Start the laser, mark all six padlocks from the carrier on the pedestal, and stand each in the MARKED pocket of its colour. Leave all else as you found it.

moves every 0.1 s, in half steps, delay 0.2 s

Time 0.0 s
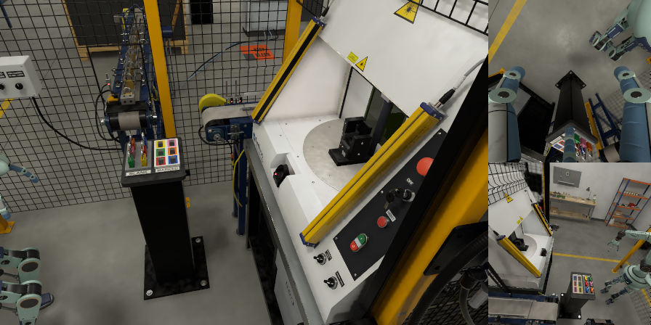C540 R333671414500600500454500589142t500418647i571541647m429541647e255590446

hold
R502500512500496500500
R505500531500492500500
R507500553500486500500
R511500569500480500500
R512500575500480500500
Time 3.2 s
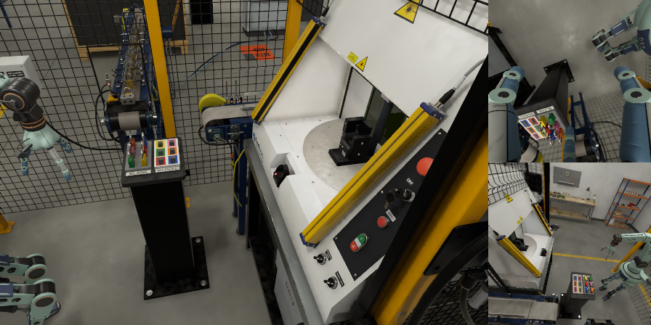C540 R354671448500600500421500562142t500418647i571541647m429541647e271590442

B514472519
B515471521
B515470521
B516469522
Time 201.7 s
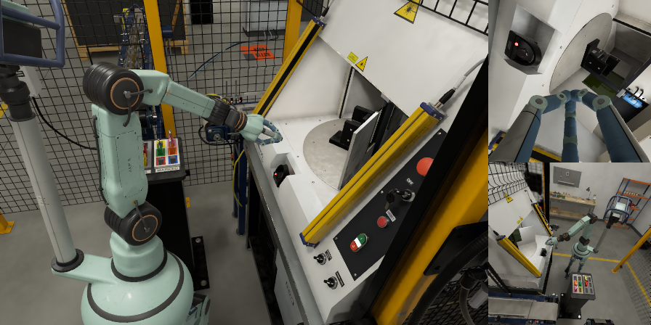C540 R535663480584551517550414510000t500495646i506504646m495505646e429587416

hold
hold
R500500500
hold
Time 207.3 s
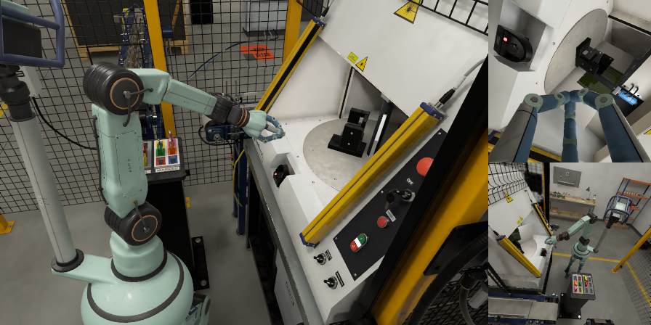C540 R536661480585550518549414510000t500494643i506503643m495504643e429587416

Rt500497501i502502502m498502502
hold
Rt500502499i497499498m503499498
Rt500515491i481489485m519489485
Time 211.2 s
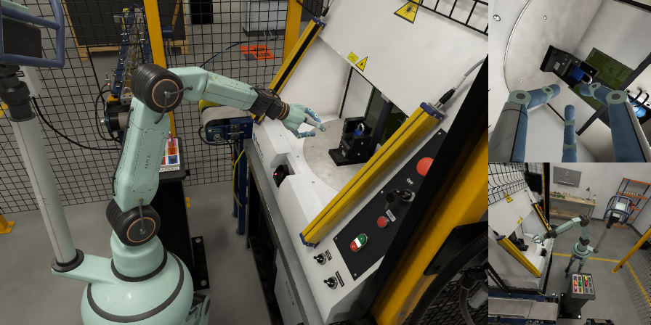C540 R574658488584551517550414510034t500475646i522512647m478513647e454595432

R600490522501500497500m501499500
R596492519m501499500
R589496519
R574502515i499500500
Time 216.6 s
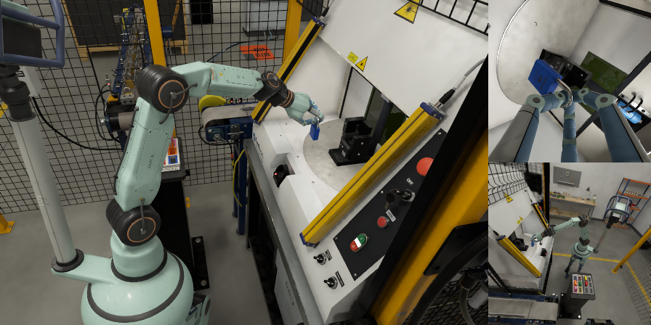C540 R565653493579559516558419512000t500493645i506503643m494503643e449594431

R395502515495500521500
R396504517495500521500
R396504517496500522500
R398504517494500523500
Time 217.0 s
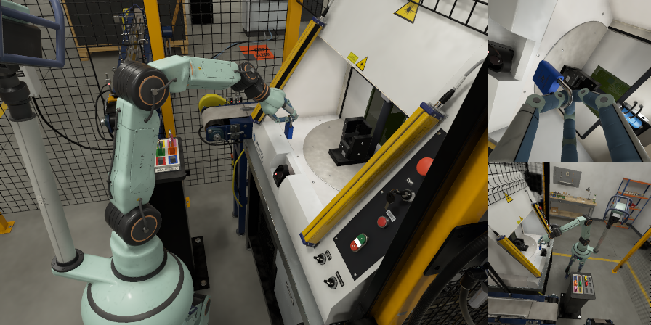C540 R541654496570570514568428514000t500493645i506503643m494503643e439590426

R398506520492502524500
R396508521491502525500
R398512522492500527500
R399514524491500530500
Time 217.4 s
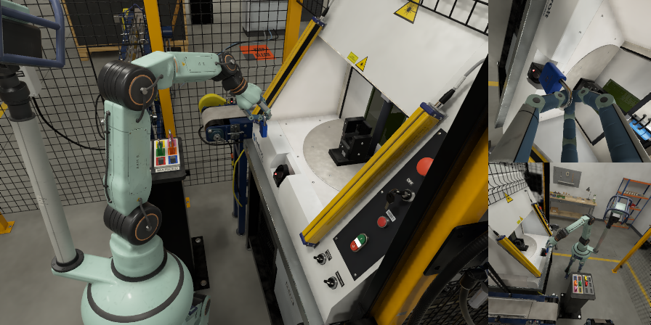C540 R519656500558581510579441517000t500493645i506503643m494503643e434589423

R401514527489500531500
R402518529486500533500
R407520529484500533500
R408522531485500535500
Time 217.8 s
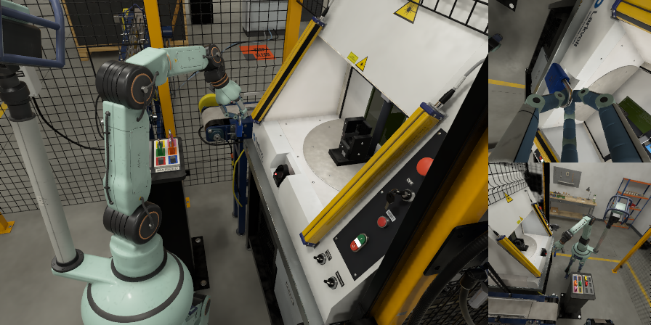C540 R497659504540591503589460520000t500493645i506503643m494503643e434589426

R413524532486502534500
R413526532485502535500
R411528533486500533500
R409528534486500530500
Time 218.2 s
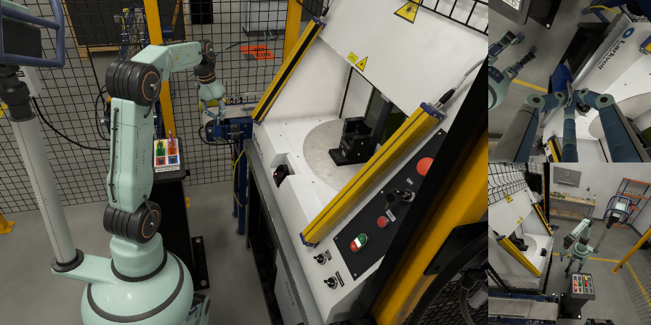C540 R477665510517598491596485522000t500493645i506504643m494503643e436593435

R405530534488500524500
R402532533492500520500
R404536533494500514500
R411540529497500511500
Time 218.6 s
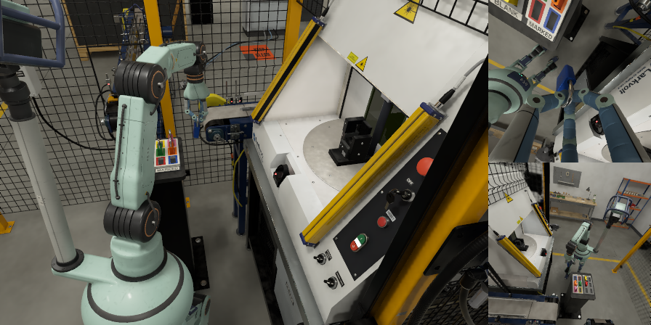C540 R456672517501599483597503523000t500493645i506504643m494503643e436597444

R424548527
R434558521
R449564515
R461572512
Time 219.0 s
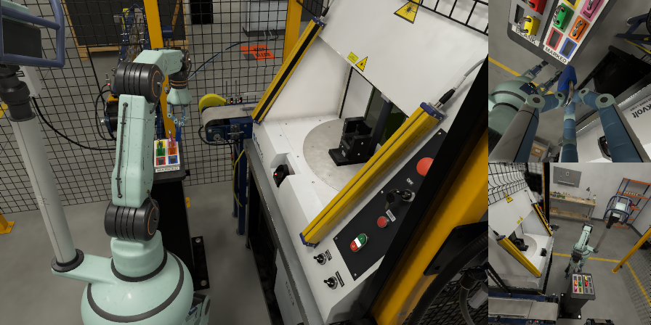C540 R439682523497598481597508523000t500493645i506504643m494503643e433600451

R477570508
R488568504
R495558503
R496544502
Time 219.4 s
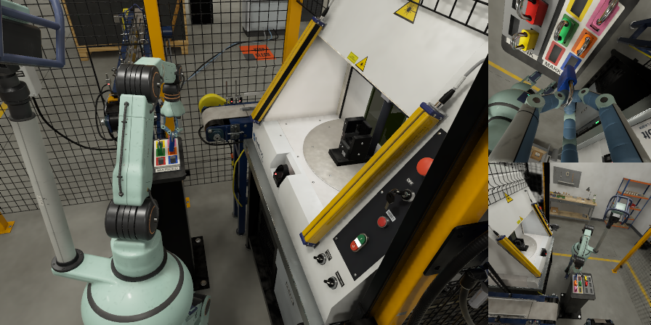C540 R433698525496598481597508523000t500493645i506504643m494503643e431604456

R497528499
R499516498
R500506500500500500500
hold
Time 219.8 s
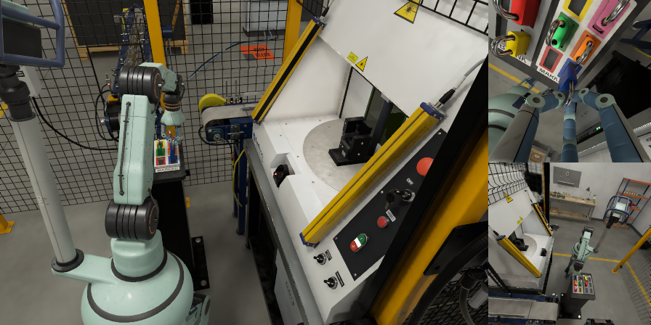C540 R432705525496598481597508523000t500493645i506504643m494503643e431606459

hold
R500502500
R502508499
R502510499
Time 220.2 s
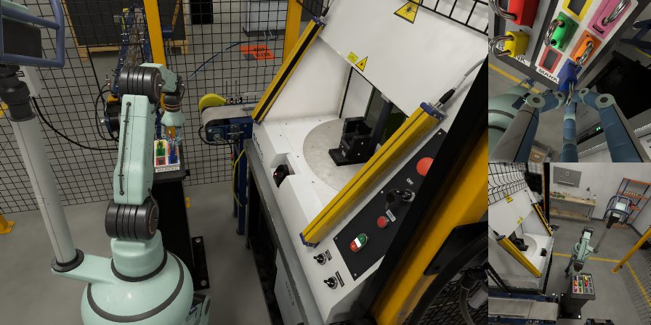C540 R432706525496598481597508523000t500493645i506504643m494503643e431606459

R501508497
R499508498
R500508500
R500508500
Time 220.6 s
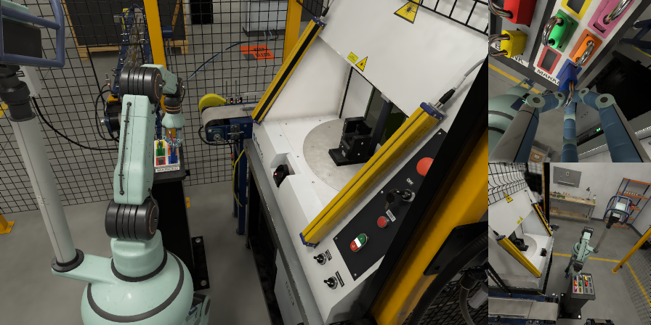C540 R433708525496598481597508523000t500493645i506504643m494503643e431607459

R503506501
R506502503
R509502504502500499500
R503504501508500489500
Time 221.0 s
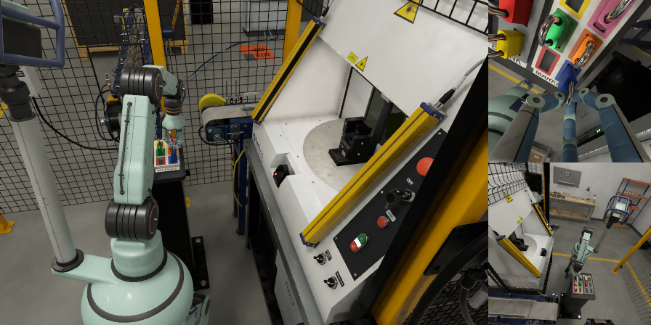C540 R433710525496598481597508523000t500493645i506504643m494503643e432607460

R493504495514502479500
R485504492518502475500
R485506492522500473500
R485508492523500470500
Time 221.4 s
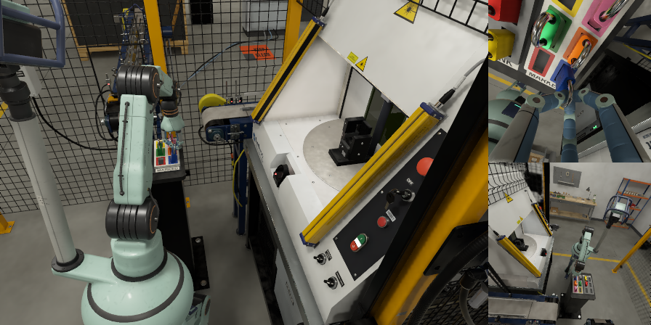C540 R433711525509599490597494522000t500493645i506504643m494503643e429604456

R485506492520500474500
R491502496512500485500
hold
R500500500
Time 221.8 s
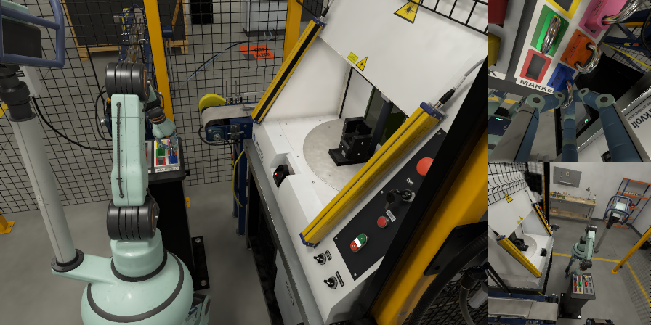C540 R430712524526596504594473520000t500493645i506504643m494503643e424601452

hold
hold
hold
R502498499t500483501i514508504m485509504
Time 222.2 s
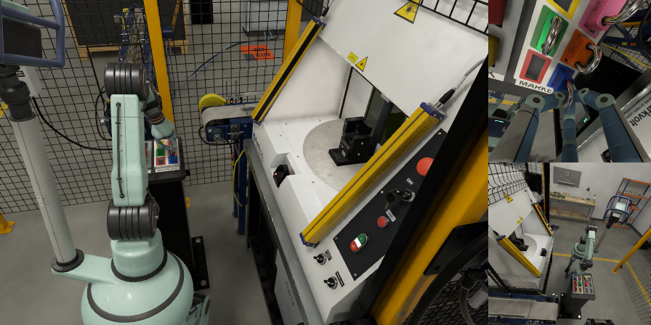C540 R430712524527596504594473519000t500493645i506504643m494503643e424601452

Rt500479501i521512504m478513504
R500496500t500477501
R498494501m488507501
R497494499
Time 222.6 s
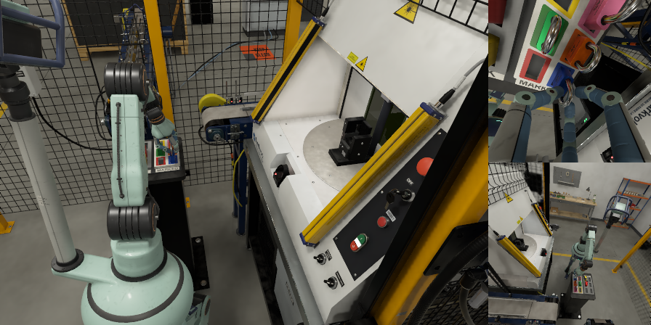C540 R430712524527596504594473519036t500474646i523513647m477513647e424601451

R499492498
R499490498
R497486499
R496480500
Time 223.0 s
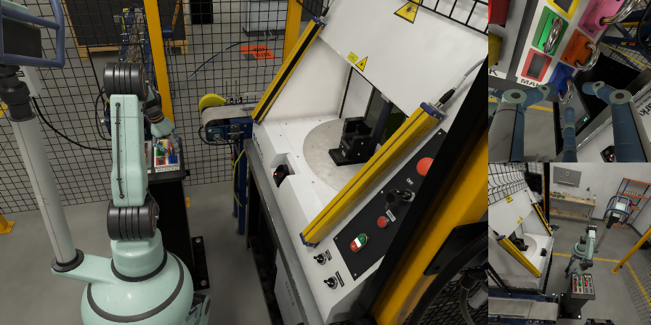C540 R430710523527596504594473519047t500468646i527515647m473516647e424600450

R496474500
R493462499
R487452500
R463450506501500497500
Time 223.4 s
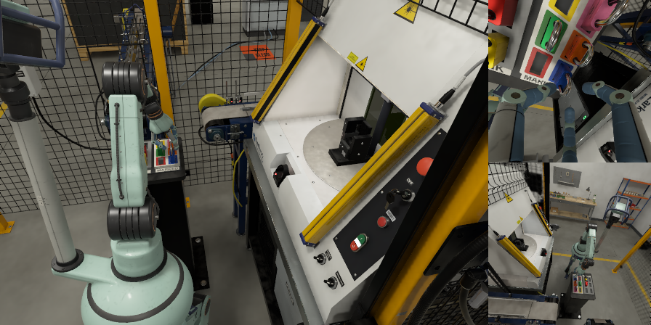C540 R429704523527596504594473519047t500468646i527515647m473516647e424598448

R436456511501500493500
R414470516502500490500
R400484521502500487500
R394490522502500487500
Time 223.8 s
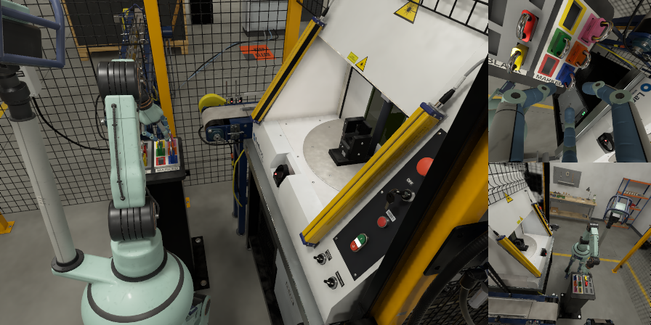C540 R416694525531595505593469519047t500468646i527516647m473516647e420598447

R398492522503500489500
R412504522503500489500
R434516517503500492500
R467522511
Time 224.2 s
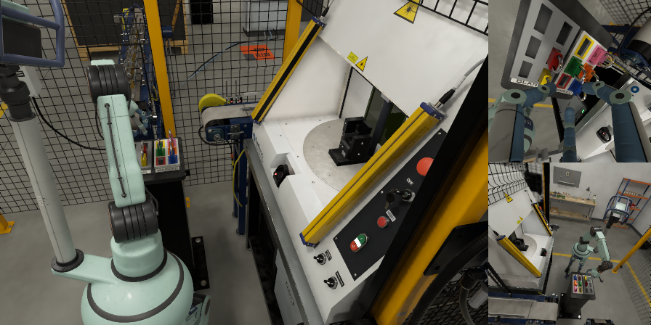C540 R395693530540592507590460518047t500468646i527516647m473516647e408605454

R496524505502500499500
R508516503
R505508502
hold
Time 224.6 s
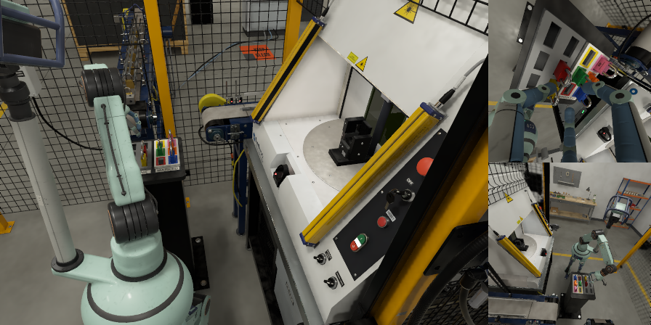C540 R391697532541591508589458517047t500468646i527516647m473516647e405608457

hold
hold
R505514502t500511501i489494500m510494500
R511528503500498500500
R515536503t500512500i489494500m511494500
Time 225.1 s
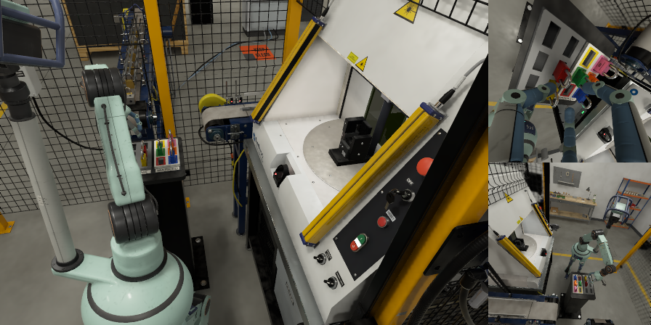C540 R392698532541591508589458518047t500468646i527515647m473516647e405608458

R518536504t500513499i489494499m511493499
R518536504t500505498i494496497m506497497
R515534503t500515493i481489489m518489490
R512526501t500503499i496497498m504498498
